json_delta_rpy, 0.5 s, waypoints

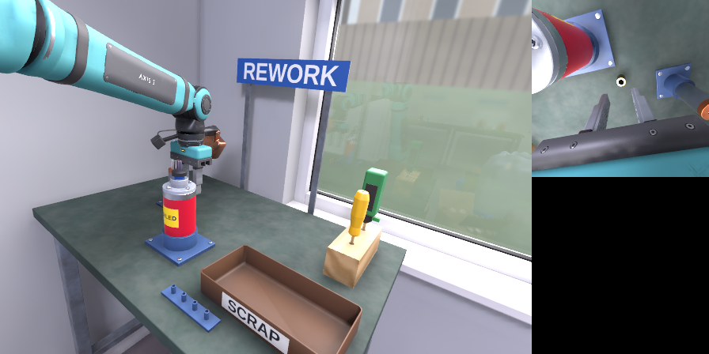R 594 504 889, 0 0 -100, -42 91 0, 38. Camera 415 -178 1168, 49 81 -32, 87 -49 9

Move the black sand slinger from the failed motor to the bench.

{"arm": {"position": {"x": -21.1, "y": -38.0, "z": 132.3}, "grip": 0.45}}
